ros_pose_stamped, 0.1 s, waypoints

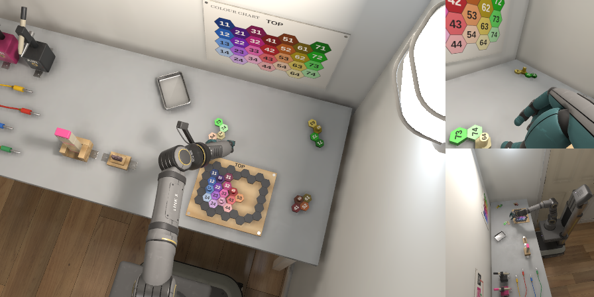R 543 -28 866, 48 12 -87, 23 -97 0, 15, tips 12 20 104, 12 59 105, 6 37 62. Base. Camera 133 -147 2144, 29 8 -95, 26 -96 0
pose: {position: {x: 0.5434, y: -0.0284, z: 0.8663}, orientation: {x: -0.961, y: -0.111, z: -0.252, w: 0.031}}
gripper: {position: 0.0151}
thumb: {thumb_x: 0.0124, thumb_y: 0.0202, thumb_z: 0.1041}
index: {index_x: 0.0125, index_y: 0.0592, index_z: 0.1052}
middle: {middle_x: 0.0056, middle_y: 0.0366, middle_z: 0.0621}
base: {forward: 0.0000, left: 0.0000, turn_left: 0.000}

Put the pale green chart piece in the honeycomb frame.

pose: {position: {x: 0.5457, y: -0.0271, z: 0.8629}, orientation: {x: -0.958, y: -0.118, z: -0.257, w: 0.034}}
gripper: {position: 0.0154}
thumb: {thumb_x: 0.0125, thumb_y: 0.0208, thumb_z: 0.1041}
index: {index_x: 0.0124, index_y: 0.0590, index_z: 0.1052}
middle: {middle_x: 0.0056, middle_y: 0.0367, middle_z: 0.0617}
base: {forward: -0.0001, left: -0.0001, turn_left: 0.000}
